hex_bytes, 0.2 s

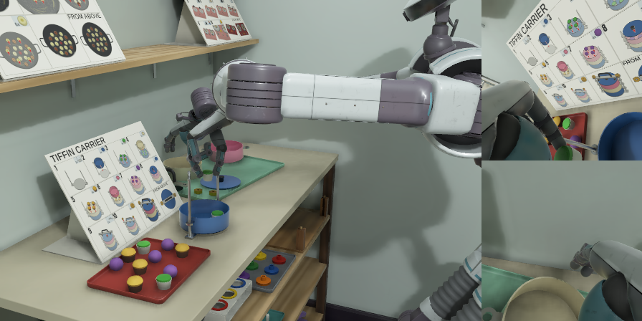R -211 564 1864, 0 100 0, -61 0 79, 119, tips 21 -37 138, 30 152 138, 6 152 139. L -86 450 1372, 10 94 -33, 96 0 28, 13, tips 22 -35 153, 23 -80 154, 9 -56 79. Base. Camera 635, 0 29 96, 100 -1 0

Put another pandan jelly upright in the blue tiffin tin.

8008008008008008000008008008008008008008008008008E781BA277C680C798FF7800800800800800800800800800800800800
